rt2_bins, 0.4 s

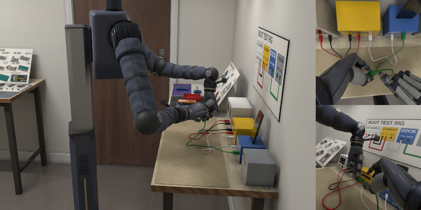R 441 -69 146, 58 46 -67, 75 2 66, 14, tips 15 27 124, 15 67 125, 7 44 74, -10 40 66, -22 39 60. L 464 -32 125, -69 -38 -61, -66 -2 75, 3, tips 15 -33 125, 17 -56 126, 7 -45 63, -10 -43 57, -21 -41 52. Base. Camera -111 -1486 685, 22 93 -30, 97 -23 1

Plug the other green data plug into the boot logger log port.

0 134 141 118 124 125 122 220 128 128 128 128 128 128 128 128 128 128 128 128 128 128 128 128 128 128 128 128 128 255 128 128 128 128 128 128 128 128 128 128 128 128 128 128 128 128 128 128
